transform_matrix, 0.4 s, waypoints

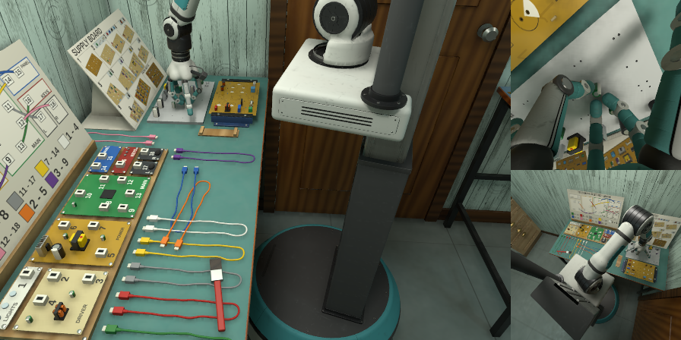R 574 -137 823, 0 0 -100, 96 28 0, 17, tips 0 -16 146, 113 -37 129, 10 14 146, -10 14 146, -113 -36 129. Base. Camera -31 914 1461, 24 -74 -62, -95 -32 1
matrix: -0.280 0.960 -0.003 0.574 0.960 0.280 0.000 -0.137 0.001 -0.003 -1.000 0.823; gripper: 0.017; thumb: 0.000 -0.016 0.146; index: 0.113 -0.037 0.129; middle: 0.010 0.014 0.146; ring: -0.010 0.014 0.146; little: -0.113 -0.036 0.129
base: 0.000 0.000 0.000

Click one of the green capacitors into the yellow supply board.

matrix: -0.279 0.960 0.001 0.574 0.960 0.279 0.005 -0.137 0.005 0.002 -1.000 0.814; thumb: 0.000 -0.016 0.145; index: 0.112 -0.037 0.130; middle: 0.009 0.013 0.146; ring: -0.009 0.012 0.147; little: -0.112 -0.036 0.129
